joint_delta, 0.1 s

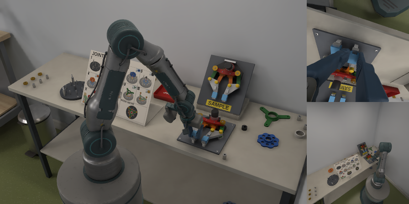R joints 30 15 136 42 19 -80, 422 -167 904, 32 6 -95, -18 98 0, 23. Torso joints 143. Base. Camera -506 -816 1911, 59 56 -59, 66 -75 -5

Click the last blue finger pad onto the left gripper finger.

R499499501501499500477 B500500500
